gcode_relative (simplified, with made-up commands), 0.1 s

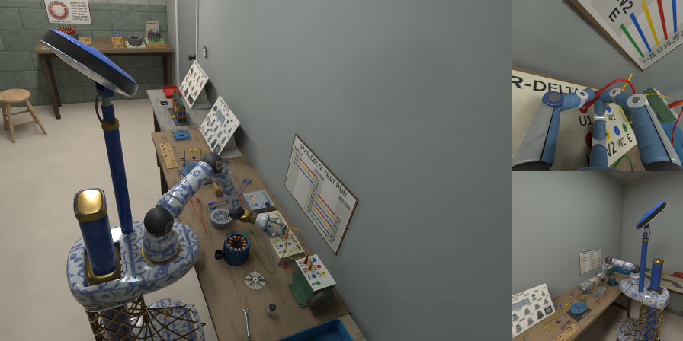R 659 13 96, 84 -52 -17, -49 -85 22, 5, tips 0 -13 143, 7 7 143, -4 7 141. Base. Camera -45 -969 1302, 37 72 -59, 92 -38 11

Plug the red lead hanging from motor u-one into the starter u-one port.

G91 G1 X0.0 Y0.0 Z0.0 A0.0 B0.0 C0.0 S6.3
